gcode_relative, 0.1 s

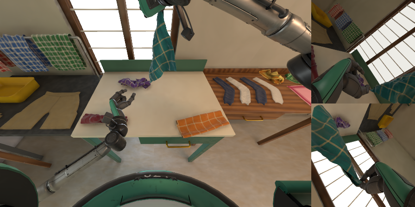R 603 -4 1342, 98 -18 1, 17 89 -42, 0, tips 11 41 124, 19 50 125, 6 45 63, -10 43 56, -22 41 51. L 442 126 1052, 86 -51 0, -51 -86 1, 21, tips 15 -22 124, 15 -72 125, 6 -44 74, -10 -40 66, -22 -39 59. Base. Head 0 48. Camera 95 0 1394, 64 0 -77, 0 -100 0

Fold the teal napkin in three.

T2 G91 G1 X0.0 Y0.0 Z0.0 A0.0 B0.0 C0.0 S21.2
